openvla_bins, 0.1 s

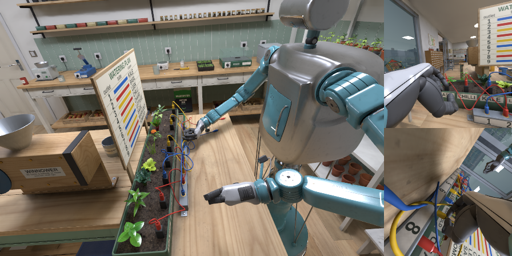R -56 48 1016, -97 24 9, 5 52 -85, 0, tips 15 39 106, 19 54 110, 6 45 63. L 59 207 564, -60 36 71, 77 2 64, 12, tips 17 -28 106, 17 -66 108, 6 -44 74. Base. Camera 652, -7 -84 -54

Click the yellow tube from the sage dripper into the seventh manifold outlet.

127 126 126 128 128 128 0 128 128 128 128 128 128 128 128 128 128 128 128 128 128 128 33 128 128 128 128 128 128 128 128 128 128 128 128
